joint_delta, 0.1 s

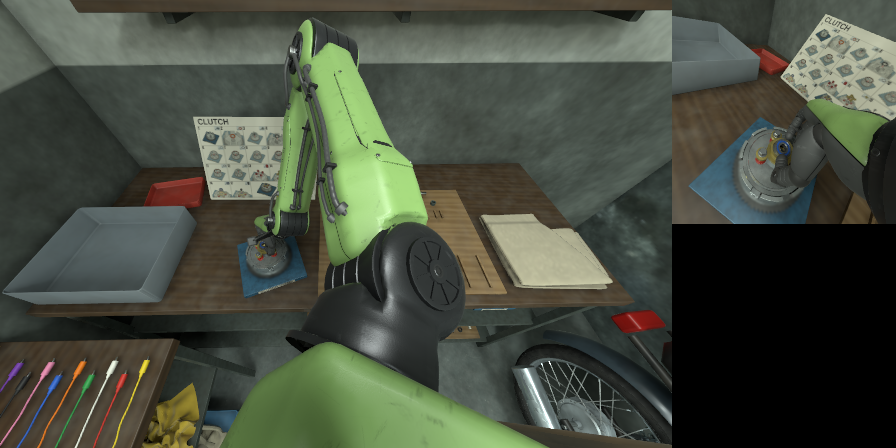R joints -59 128 132 -55 165, 415 -309 98, 14 22 -97, 82 -57 0, 16, tips 17 26 107, 17 68 108, 7 44 74, -10 40 66. Torso joints 759. Base. Head -66 52. Camera 81 -69 657, 25 -56 -79, -91 -41 0

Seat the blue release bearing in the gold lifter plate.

R500500500500500493t500505500i500495500m500500499r500500500 B500500500
